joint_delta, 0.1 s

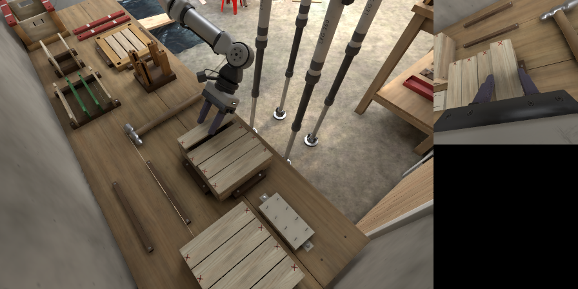R joints 39 95 -107 140 -144 81 114, 658 169 93, 68 10 -73, 0 -99 -14, 52. Torso joints 650. Base. Camera 873 578 686, -28 -47 -84, -80 60 -7

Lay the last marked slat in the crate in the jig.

R500495490497489498501488
